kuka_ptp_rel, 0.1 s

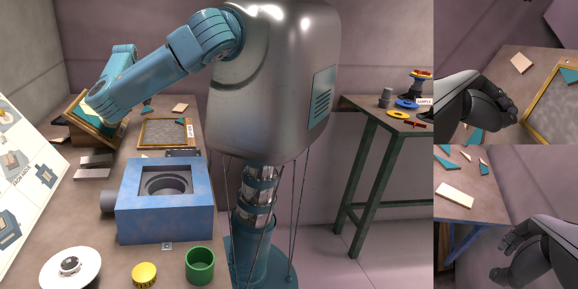R joints 72 86 -90 142 -146 61 -108, 369 -310 114, 0 0 -100, 100 -1 0, 32, tips 15 23 124, 24 70 125, 7 70 126. L joints 53 31 -52 99 63 -70 -12, 491 78 96, 0 1 -100, -45 89 0, 0, tips 15 -41 124, 23 -50 125, 7 -50 125. Torso joints 341. Base. Camera -367 776 490, 52 -72 -47, -79 -61 5

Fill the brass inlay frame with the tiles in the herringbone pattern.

R: PTP_REL {A1 0.01, A2 -0.06, A3 0.01, A4 0.00, A5 0.01, A6 0.07, A7 0.02}
L: PTP_REL {A1 -1.29, A2 -0.63, A3 -0.73, A4 -0.50, A5 -1.49, A6 1.47, A7 0.18}
